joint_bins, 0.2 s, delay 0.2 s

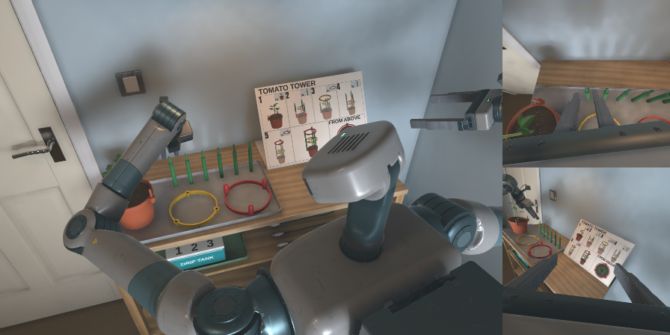R joints -12 63 85 135 -71 90 5, 356 -480 343, 86 34 -37, 39 -92 8, 128. L joints 80 29 -58 99 -127 100 54, 756 161 178, 57 -1 -82, -2 -100 0, 29. Torso joints 632. Base. Camera -229 316 881, 71 -32 -63, -44 -89 -5

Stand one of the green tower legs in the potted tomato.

128 128 128 128 128 128 128 255 123 126 125 120 122 119 124 59 128 128 128 128
